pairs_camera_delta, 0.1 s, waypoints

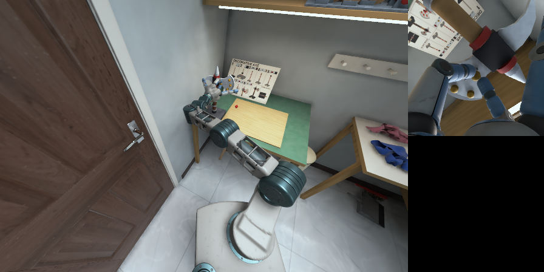R 102 -330 874, 48 -67 57, 4 -63 -78, 11, tips 0 -14 157, 116 0 145, 0 16 158, -116 0 145. Base. Camera 763, 0 -64 -77

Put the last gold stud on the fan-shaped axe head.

position x=+3 y=-4 z=+4 rotation rx=-0.3 ry=+0.1 rz=+0.1 grip=-11 thumb thumb_x=+0 thumb_y=+3 thumb_z=-1 index index_x=-1 index_y=+0 index_z=+1 middle middle_x=+0 middle_y=-5 middle_z=-2 ring ring_x=+1 ring_y=+0 ring_z=+0 | base forward=-1 left=+0 turn_left=+0.0
